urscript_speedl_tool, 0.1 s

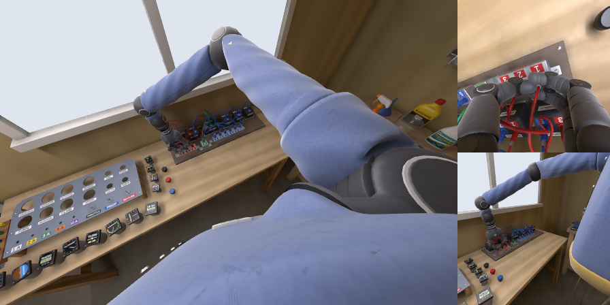R -300 802 552, 20 98 1, -98 20 -6, 0, tips 0 -6 155, 15 0 155, -15 1 157. Base. Head -24 57. Camera 870, 0 84 55, 100 0 0

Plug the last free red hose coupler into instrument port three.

speedl(in_tool([-0.005, 0.005, -0.037, 0.00, 0.00, 0.00]), a=5)
rq_move(255)
set_thumb([0.000, -0.101, 0.060])
set_index([0.000, 0.100, 0.050])
set_middle([0.000, 0.109, 0.050])
set_base([0.000, 0.000, 0.00])
set_head([0.00, 0.00])
